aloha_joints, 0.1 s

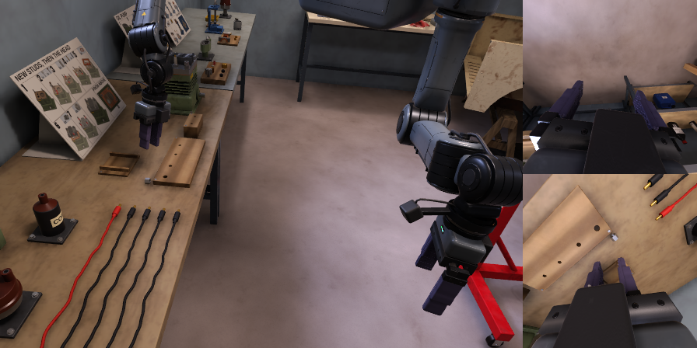R joints 75 62 -122 104 -36 -24 20, 399 -362 116, 21 0 -98, 95 23 20, 30. L joints -3 -2 30 113 20 -105 69, 361 441 192, 12 -4 -99, 87 48 9, 94. Torso joints 629. Base. Camera 880 488 673, -63 -54 -57, -69 72 8
[-0.050, -0.039, 0.531, 1.968, 0.347, -1.831, 1.203, 1.00, 1.311, 1.085, -2.136, 1.820, -0.630, -0.422, 0.356, 0.32, 0.629, 0.000, 0.000, 0.000]

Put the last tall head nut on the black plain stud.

[-0.050, -0.039, 0.533, 1.968, 0.347, -1.832, 1.201, 1.00, 1.323, 0.933, -2.167, 1.605, -0.681, -0.133, 0.177, 0.32, 0.629, 0.000, 0.000, 0.000]
